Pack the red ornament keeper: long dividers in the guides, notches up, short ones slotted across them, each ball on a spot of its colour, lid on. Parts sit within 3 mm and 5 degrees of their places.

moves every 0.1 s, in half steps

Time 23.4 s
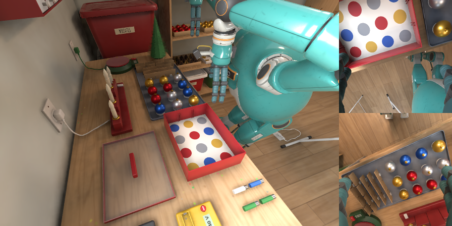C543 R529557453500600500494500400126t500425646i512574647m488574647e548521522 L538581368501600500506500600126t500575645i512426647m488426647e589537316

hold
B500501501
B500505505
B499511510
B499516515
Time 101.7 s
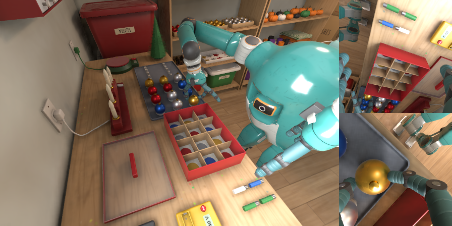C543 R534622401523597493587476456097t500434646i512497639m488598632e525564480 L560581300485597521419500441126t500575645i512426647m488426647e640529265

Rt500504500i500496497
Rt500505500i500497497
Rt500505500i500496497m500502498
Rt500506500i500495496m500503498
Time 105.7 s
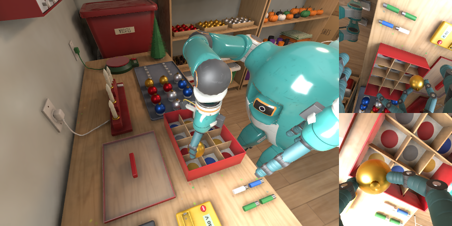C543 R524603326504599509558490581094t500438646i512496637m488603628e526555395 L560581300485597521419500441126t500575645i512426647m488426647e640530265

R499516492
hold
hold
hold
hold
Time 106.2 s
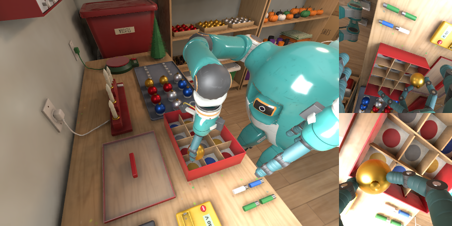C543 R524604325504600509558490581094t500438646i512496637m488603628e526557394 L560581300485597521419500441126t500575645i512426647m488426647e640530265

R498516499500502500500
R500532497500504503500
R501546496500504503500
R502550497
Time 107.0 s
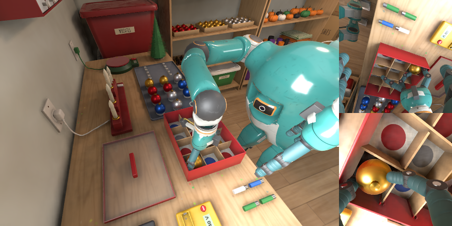C543 R524620325503600509561491579094t500438646i512496637m488603628e524564394 L560581300485597521419500441126t500575645i512426647m488426647e640529265

R500518500
R500514500
R500508500
hold
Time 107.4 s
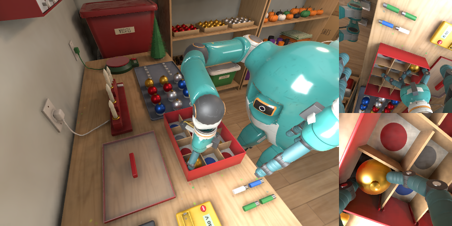C543 R524623325503600509560491579094t500438646i512496637m488603628e524566394 L560581300485597521419500441126t500575645i512426647m488426647e640529265

hold
Rt500501500i500499499m500499501
Rt500502500
R500500500
hold
Rt500503501
hold
Rt500500501i500499500
Ri500499500
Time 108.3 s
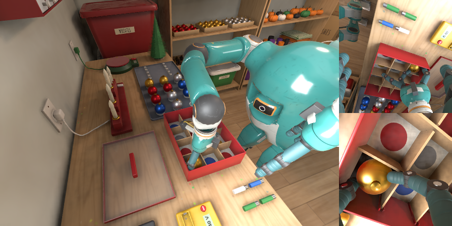C543 R524623325503600509560491579094t500438646i512497637m488602629e524566394 L560581300485597521419500441126t500575645i512426647m488426647e640529265

Rt500499500
Rt500497500
Rt500497499i500500499
Ri500501500
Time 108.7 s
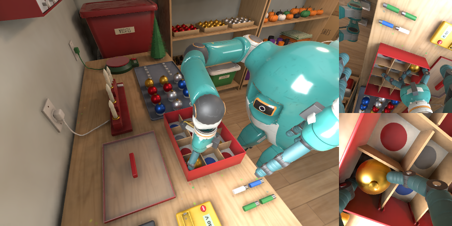C543 R524623325503600509560491579097t500435646i512496637m488602629e524566394 L560581300485597521419500441126t500575645i512426647m488426647e640529265

Rt500498500i500501501
Rt500500501i500500501
Ri500499500
Rt500499500i500499500
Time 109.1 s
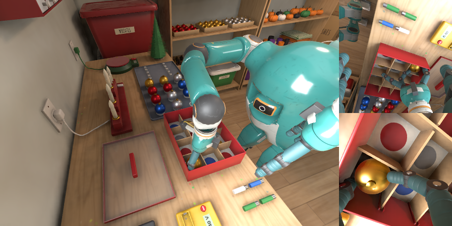C543 R524623325503600509560491579098t500434646i512497637m488602629e524566394 L560581300485597521419500441126t500575645i512426647m488426647e640529265

Rt500498500
hold
Rt500497499i500500501
Ri500501501
R498498499t500497499
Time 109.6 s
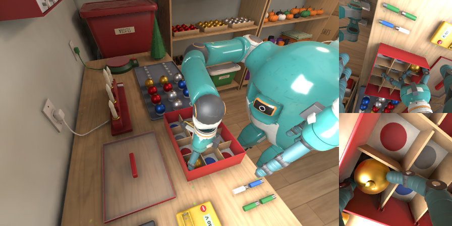C543 R524623325503600509560491579099t500433646i512496638m488602629e524566394 L560581300485597521419500441126t500575645i512426647m488426647e640529265

R498494499i500502501
R500492500
R500490500t500497499i500501501
R500486500
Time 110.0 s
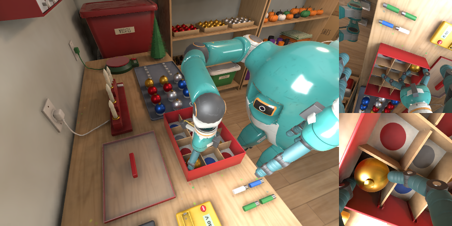C543 R524622325503600509560491579100t500432646i512498638m488602629e524565394 L560581300485597521419500441126t500575645i512426647m488426647e640529265

R498480499t500497499
R498464499i500499500
R499450502
R494442515501504498500
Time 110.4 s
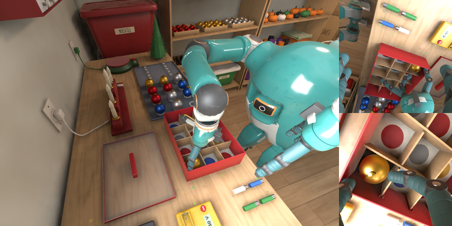C543 R524614325503600509560491579101t500431645i512498639m488602629e525561394 L560581300485597521419500441126t500575645i512426647m488426647e640529265

R486448532501508498500
R473468560501516498500t500501500e474480555
R465490584502522497500e463490580
R459500599504524495500e461498593
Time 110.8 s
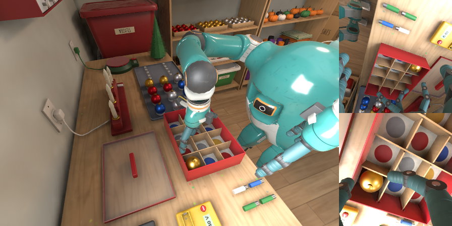C543 R519606336505599510569489572102t500431645i512497639m488602629e520557405 L560581300485597521419500441126t500575645i512426647m488426647e640529265

R457502600505524494500e467502595
R456500602504526495500e474502595
R456500602504526495500e481504596
R456500602504526495500e486506592
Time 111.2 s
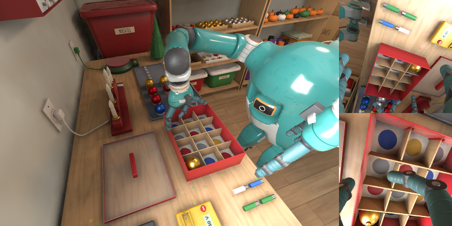C543 R510607358511599510580485558101t500431645i512497639m488602629e514558426 L560581300485597521419500441126t500575645i512426647m488426647e640529265

R457502605505526494500e493506590
R458500603504524495500e499502584
R456500602504524495500e505502584
R457500600504526495500e509504579
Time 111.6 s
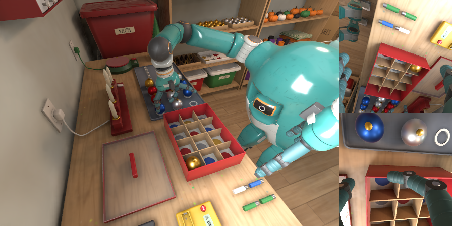C543 R500607380516598510589481541101t500431645i512497639m488602629e513559446 L560581300485597521419500441126t500575645i512426647m488426647e640530265

R456500602504526495500e514502578
R457500600504524495500e516502569
R459504599504524495500e518502563
R466508582502520497500e512506547
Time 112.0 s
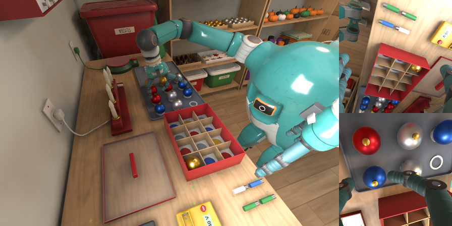C543 R491607402522597508594477523101t500431645i512497639m488602629e517559461 L560581300485597521419500441126t500575645i512426647m488426647e640530265

R474518561504516498500e511510536
R484526535
R493526512
R499518502500500500500
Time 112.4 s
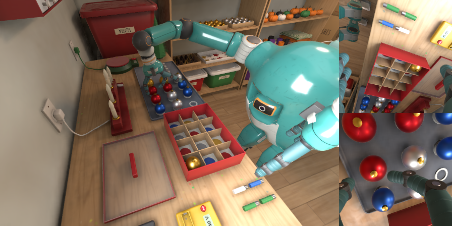C543 R487612410523597508596476516101t500431645i512497639m488602629e518562466 L560581300485597521419500441126t500575645i512426647m488426647e640529265

R500508500
hold
hold
R498516499t500501500m500501499
